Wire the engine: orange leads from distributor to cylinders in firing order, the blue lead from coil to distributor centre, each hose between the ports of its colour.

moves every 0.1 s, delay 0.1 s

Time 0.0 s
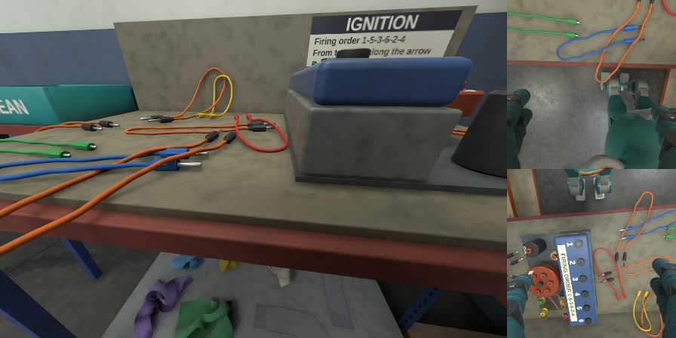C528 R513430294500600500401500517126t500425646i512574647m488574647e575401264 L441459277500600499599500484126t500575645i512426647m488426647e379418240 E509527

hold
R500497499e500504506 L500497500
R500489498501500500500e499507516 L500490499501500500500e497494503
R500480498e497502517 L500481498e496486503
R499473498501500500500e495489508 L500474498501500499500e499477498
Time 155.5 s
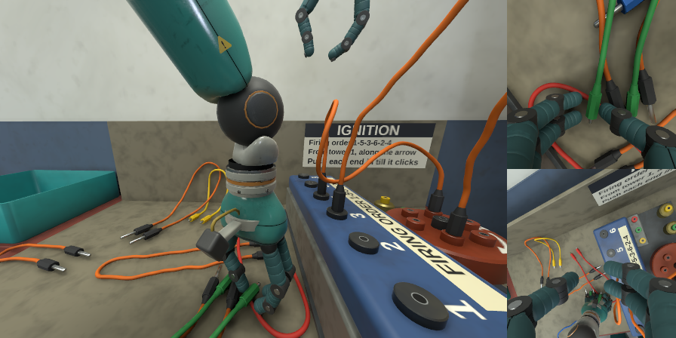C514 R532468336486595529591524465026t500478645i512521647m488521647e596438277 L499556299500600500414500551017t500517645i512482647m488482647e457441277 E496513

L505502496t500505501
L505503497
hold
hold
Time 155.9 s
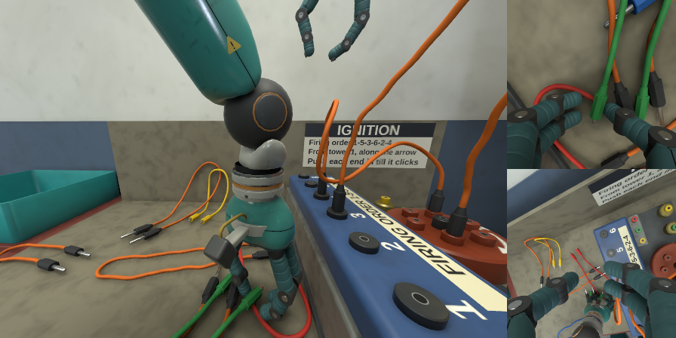C514 R532467336486595529591524465026t500478645i512521647m488521647e596438277 L501557298500600500414500551023t500522646i512482647m488482647e459441277 E496513

Lt500499500
hold
Lt500495500i500505500m500505500
L500501500t500493500m500506500
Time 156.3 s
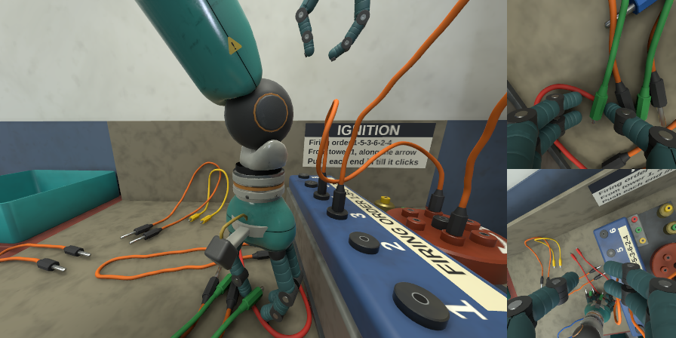C514 R532467336486595529591524465026t500478645i512521647m488521647e596438277 L501557298500600500414500551022t500522646i512482647m488483647e460441277 E496513

L499502500i500506500
L499502500t500492499i500506500m500506500
Lt500497499i500502499m500506500
Lm500506500
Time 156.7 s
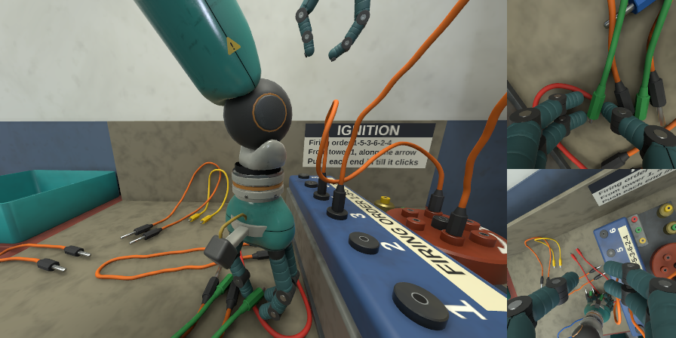C514 R532467336486595529591524465026t500478645i512521647m488521647e596438277 L501557298500600500414500551015t500518647i512484648m488488647e459441277 E496513

Lt500493497i500506498m500503498
Lt500488496i500509497m500506497
Lt500484494i500512496m500508495
hold
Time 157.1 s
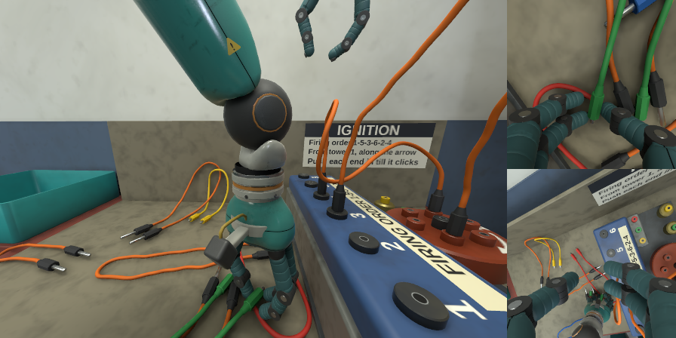C514 R532468336486595529591524465026t500478645i512521647m488521647e596438277 L501557298500600500414500551012t500517646i512486647m488489647e459441277 E496513

R500500500 Lm500509496
hold
hold
L500498500
L500493500
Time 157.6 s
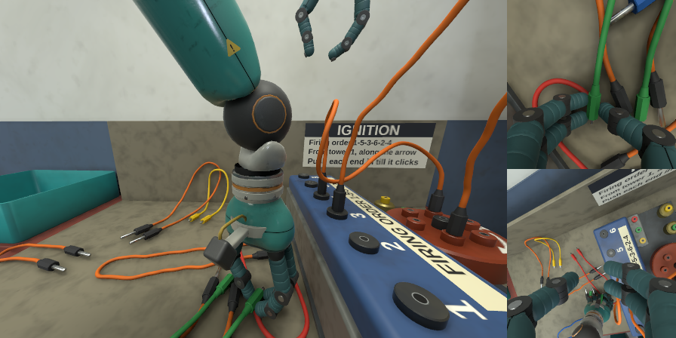C514 R532467336486595529591524465026t500478645i512521647m488521647e596438277 L501557298500600500414500551009t500515646i512489646m488489647e459441277 E496513

L500482500t500490496i500505498m500508497
R499500500 L499471502t500492497i500504499m500507498
R494504499 L496459506500499500500
R487510498 L491452511500497497500
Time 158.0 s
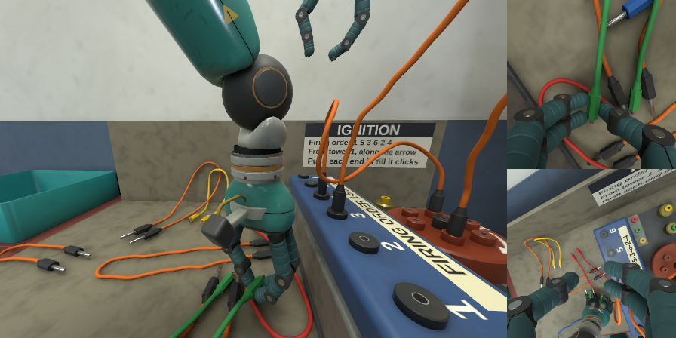C514 R532467336486595529591524465026t500478645i512521647m488521647e596438277 L501550298500600500414500552008t500515645i512489646m488489647e457436275 E496513

R478518497 L486460516499487487500
R470524496500499500500 L481474520497477478500
R460531495 L480485521494472473500
R455534494500499500500 L482489520492472472500t500490496i500505498m500509497
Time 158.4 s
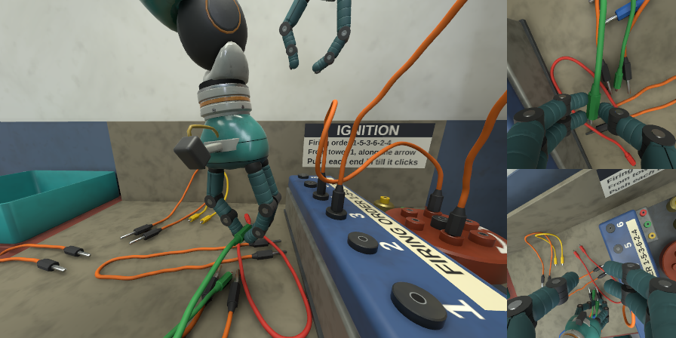C514 R522476335486595529591524466026t500478645i512521647m488521647e590441281 L495533305523597501407522530009t500515646i512489646m488488647e429431272 E496513

R453537494500498500500 L483493519490474472500t500491497i500504498m500507497
R454536494 L484495519488475472500
R454536493 L484496519485476472500m500508497
R455535493500499501500 L484497519482478471500i500504499m500507498
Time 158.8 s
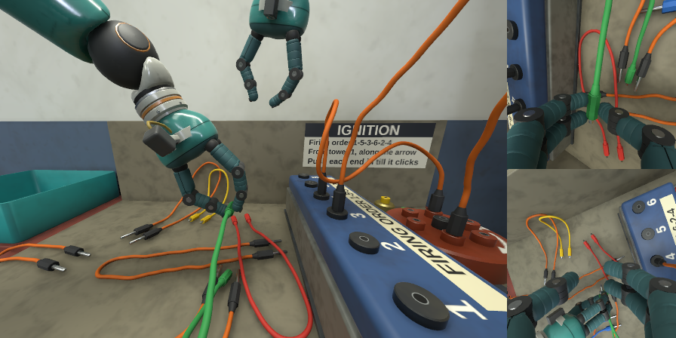C514 R501492332486595529591524467026t500478645i512521647m488521647e576446288 L488530313560580503421560488008t500515646i512489646m488488647e402448269 E496513

R460531494 L483498518480481471500t500490496i500505498m500508497
R467526496500499500500 L483498518478483471500m500509496
R477518497 L485498518477486471500
R487512498500499500500 L486499517476488472500
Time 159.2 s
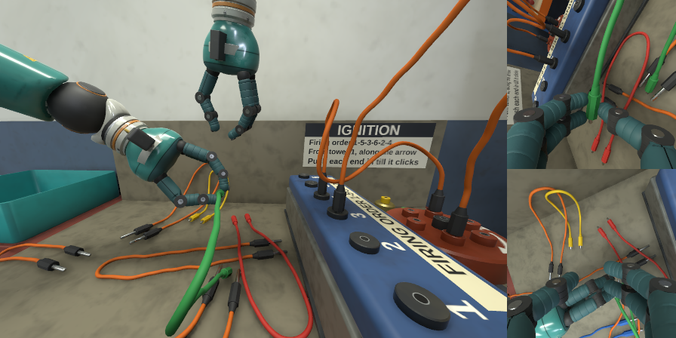C514 R487503330485595528592524468026t500478645i512521647m488521647e566451291 L482528320585553504455576454008t500514646i512489646m488488647e391466265 E496513

R494505499 L488499515477491475500t500488495i500506498m500510497
L490499513480494478500
L493500509486497484500
L496501506491498490500m500510496
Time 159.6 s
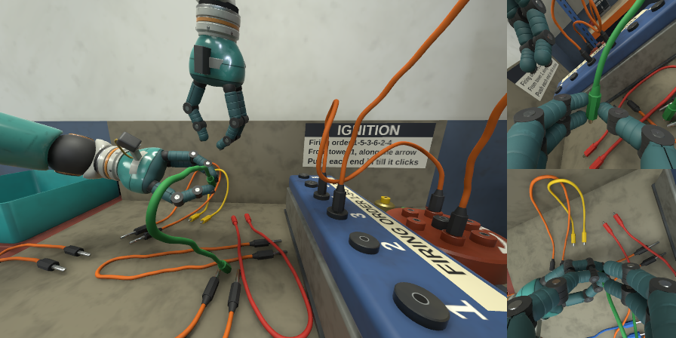C514 R483506329485595528592524469026t500478645i512521647m488521647e563452291 L476527327598519505491567426008t500514646i512490646m488488647e389484263 E496513

L498500503495499495500t500490496i500505498m500509496
Lt500492497i500503499m500508497
hold
hold
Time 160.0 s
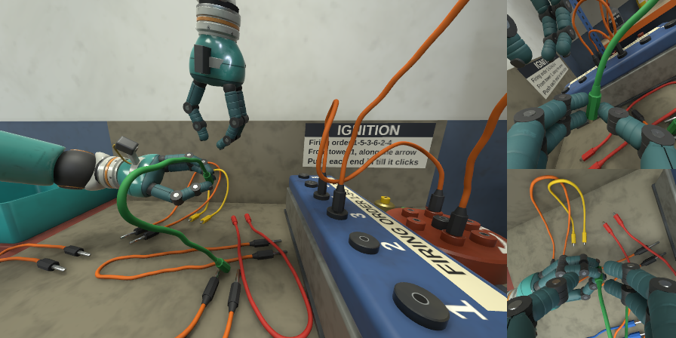C514 R483506329485595528592524469026t500478645i512521647m488521647e563452291 L475527328599510506499561421008t500514646i512490646m488488647e390489264 E496513

hold
R498506498501496497500
R497512495501492492500
R494520491502487487500 L500500500
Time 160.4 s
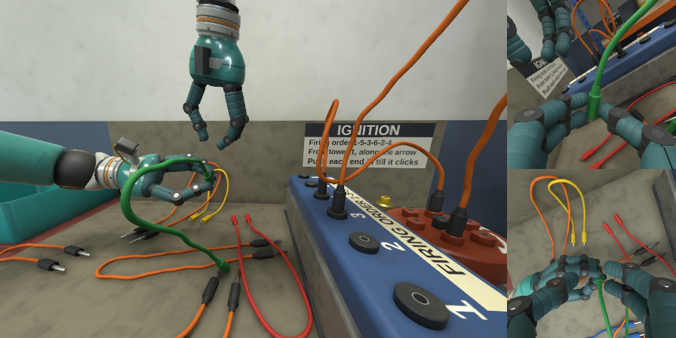C514 R483507329486595529593523471026t500478645i512521647m488521647e562452291 L475527328599510506499561421008t500515646i512489646m488488647e390489264 E496513

R492525490502483483500
R492526491501483483500
R494524494500486487500
R498520498500492492500e486505500
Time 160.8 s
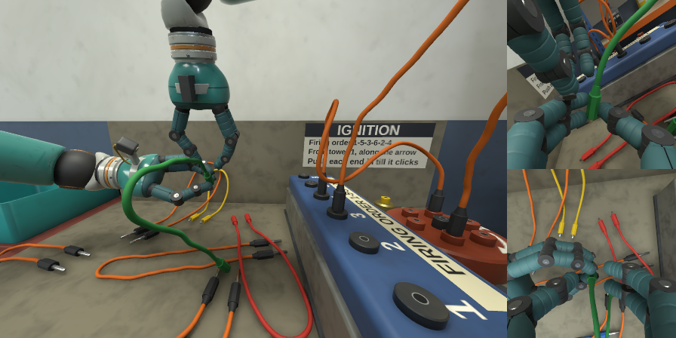C514 R480517325501596529600501493026t500478645i512521647m488521647e552454291 L475527328599510506499561421008t500515646i512489646m488488647e390489264 E496513

R500515502500497497500e494504500
R500507503
hold
hold
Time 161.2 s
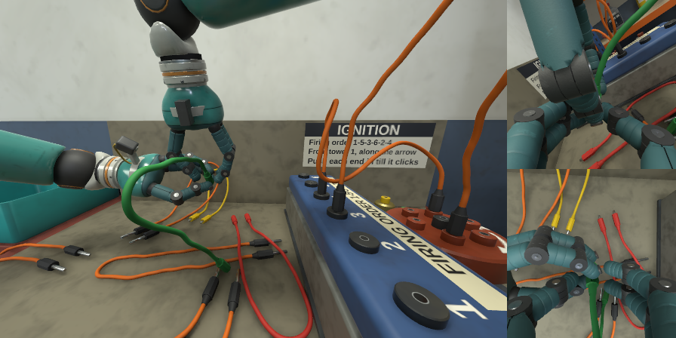C514 R479523326505595529600494501026t500478645i512521647m488521647e548456291 L475526328599510506499561421008t500515646i512489646m488488647e390488264 E496513

hold
Rt500504500i500496500m500496500
R501499499i500495500m500495500
Rt500504500m500495500
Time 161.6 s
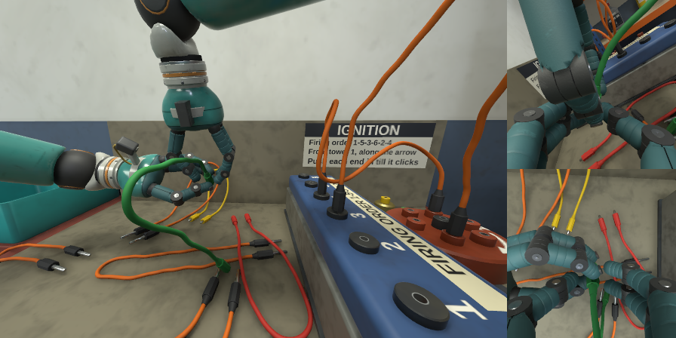C514 R479523326505596529600494501025t500478645i512521646m488521647e548457291 L475527328599510506499561421008t500515646i512489646m488488647e390489264 E496513

Rt500504500i500495500m500495500
Rt500504500i500495500m500495500
Rt500504500i500495500m500495500
Rt500504500i500494500m500495500
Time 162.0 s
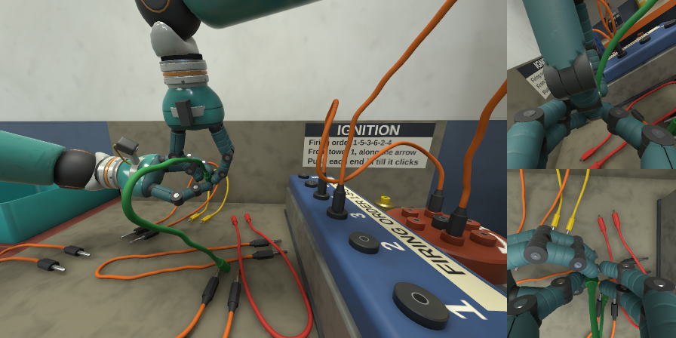C514 R480523325505595529600494501014t500484645i512516647m488514647e549456291 L475527328599510506499561421008t500515646i512490646m488488647e390489264 E496513

Rt500504500i500493499m500495500
Rt500499500i500493499m500495500
Ri500492499m500497500
Ri500492499m500500499 Lt500490496
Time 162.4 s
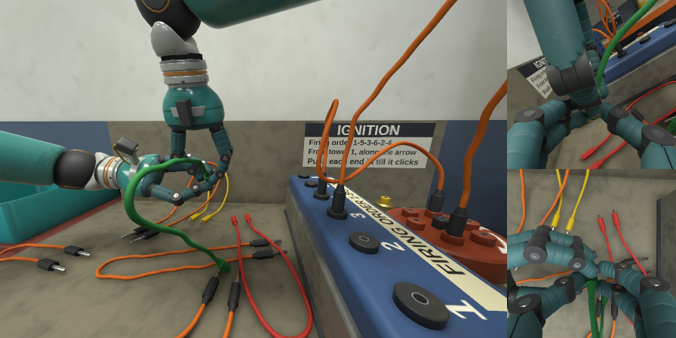C514 R480523325505596529600494501010t500485646i512514648m488510647e549456291 L475527328599510506499561421008t500515646i512490646m488488647e390489264 E496513

Ri500491498 Lt500489495m500509496
Rt500505498i500493497m500495498 Lt500488495i500504499m500510496
Rt500515494i500486493m500488495
Rt500523489i500479490m500481492
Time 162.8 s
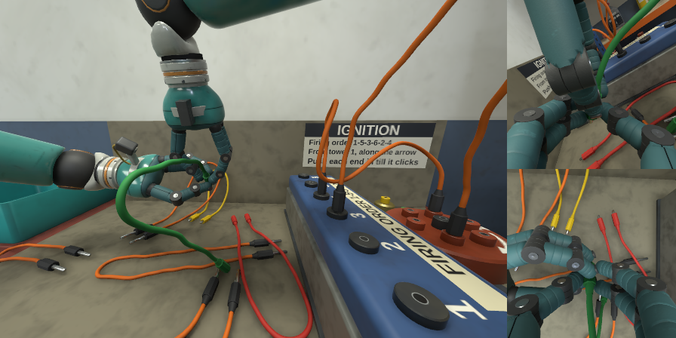C514 R480523325505595529600494500010t500483646i512512649m488509646e549456291 L475527328599510506499561421008t500514646i512490645m488488647e390489264 E496513

Rt500525487i500477488m500481490
Ri500477489m500481491
Rt500522488
hold
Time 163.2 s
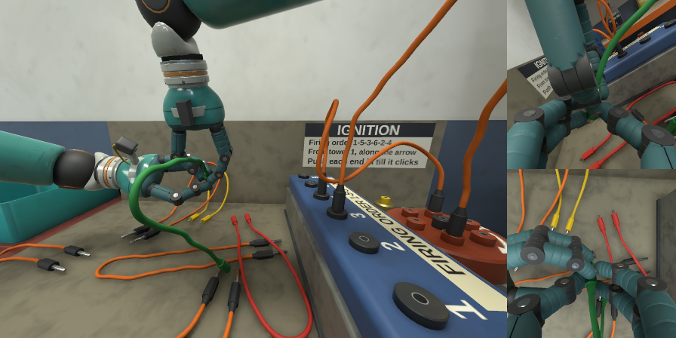C514 R480523325505595529600494500005t500487644i512511647m488507646e549456291 L475527328599510506499561421008t500514646i512490645m488488647e390489264 E496513

Rt500522489
Rm500480490
hold
hold
